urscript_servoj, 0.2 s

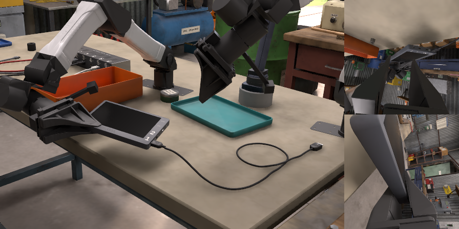R joints 0 56 70 25 10 36, 540 -127 71, 9 98 -16, 13 14 98, 14. L joints 35 0 110 28 72 -17, 364 37 132, 34 -62 -71, 86 50 -2, 38. Camera 1157 506 457, -76 -53 -38, -58 81 2
servoj([0.0019, 0.9806, 1.2156, 0.4347, 0.1807, 0.6345]) # right
rq_move(208) # right
servoj([0.6136, 0.0014, 1.9281, 0.4810, 1.2603, -0.3013]) # left
rq_move(126) # left

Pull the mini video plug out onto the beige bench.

servoj([0.0019, 0.8319, 1.3535, 0.5220, 0.1809, 0.5095]) # right
rq_move(242) # right
servoj([0.5771, -0.0099, 1.9401, 0.4978, 1.1638, -0.4192]) # left
